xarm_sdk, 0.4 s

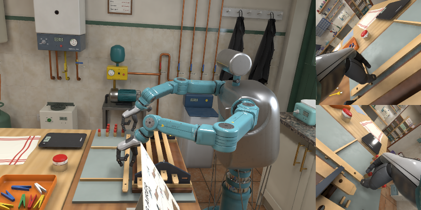R 663 60 929, 0 0 -100, 99 15 0, 14, tips 15 26 124, 15 67 125, 7 43 74. L 611 424 929, 0 0 -100, -99 -15 0, 14, tips 15 -26 125, 15 -67 125, 6 -44 74. Base. Camera 448 1392 1516, 4 -95 -31, -100 -6 6
right.set_servo_cartesian([662.5, 59.5, 928.8, 179.9, -0.2, 98.4])
right.set_gripper_position(122)
right.move_thumb(15.1, 26.4, 124.0)
right.move_index(15.4, 67.1, 125.3)
right.move_middle(6.6, 43.2, 73.8)
left.set_servo_cartesian([610.6, 423.6, 929.5, 179.8, -0.3, -81.6])
left.set_gripper_position(127)
left.move_thumb(14.9, -26.1, 124.6)
left.move_index(15.2, -67.0, 125.4)
left.move_middle(6.1, -43.7, 74.3)
base.move(0.0, 0.0, 0.0)

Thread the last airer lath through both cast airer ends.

right.set_servo_cartesian([662.6, 59.1, 918.4, 180.1, 0.0, 98.1])
right.set_gripper_position(121)
right.move_thumb(15.2, 26.2, 124.1)
right.move_index(15.3, 66.9, 125.2)
right.move_middle(6.5, 43.3, 74.0)
left.set_servo_cartesian([611.1, 424.0, 918.7, 179.8, -0.3, -81.5])
left.set_gripper_position(125)
left.move_index(15.5, -67.3, 125.3)
left.move_middle(5.7, -43.7, 73.7)
base.move(-0.1, 0.1, 0.0)
